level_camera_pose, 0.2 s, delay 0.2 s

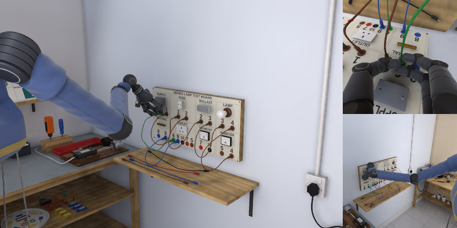R -83 488 2031, 57 76 29, -68 25 68, 0, tips 0 -10 158, 15 14 164, -15 0 156. Base. Camera 1577, 0 24 97, 100 1 0
R479622758557576529432525568000t500500500i500500500m500500500 B500500500

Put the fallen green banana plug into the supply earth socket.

R482622760557576529432525569000t500520486i500474484m500491495
